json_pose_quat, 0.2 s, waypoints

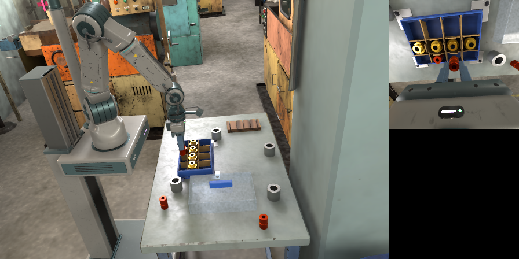R 374 -61 101, 0 0 -100, 7 -100 0, 24. Base. Camera 598 -1079 796, -14 84 -52, 99 9 -11
{"arm": {"position": [0.374, -0.061, 0.101], "rotation": [0.002, -0.999, -0.035, 0.001], "gripper": 0.024}, "base": [0.000, 0.000, 0.000]}

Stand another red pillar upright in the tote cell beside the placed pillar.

{"arm": {"position": [0.374, -0.060, 0.099], "rotation": [-0.002, -1.000, -0.029, 0.002], "gripper": 0.018}}
